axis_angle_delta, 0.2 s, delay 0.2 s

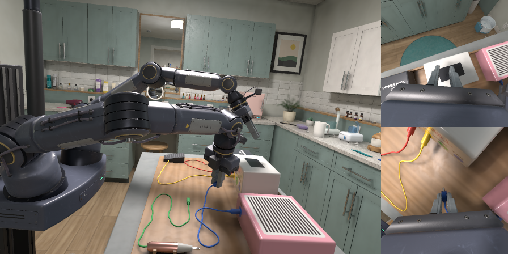R 612 -49 921, -3 28 -96, 70 -68 -22, 12. L 763 96 1064, 54 -19 -82, -33 -94 0, 24. Base. Camera 507 -807 1249, 0 98 -19, 100 1 8

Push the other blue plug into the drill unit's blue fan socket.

right position: 3.0 2.7 0.7; rotation: 0.23 0.12 -0.97 33.5; gripper: 0.0
left position: 0.0 0.0 -0.3
base: 0.0 0.0 0.0
